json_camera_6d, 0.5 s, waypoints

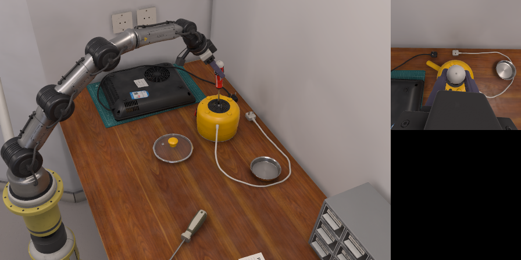R 84 -208 1543, 48 45 75, 36 68 -64, 32. Camera 1934, 3 -73 -69
{"arm": {"position": [0.084, -0.208, 1.543], "rotation": [0.797, -0.581, -0.164, 0.360, 0.676, -0.643], "gripper": 0.032}}

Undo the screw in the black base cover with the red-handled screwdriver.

{"arm": {"position": [0.085, -0.207, 1.544], "rotation": [0.835, -0.248, -0.491, -0.178, 0.723, -0.668], "gripper": 0.000}}
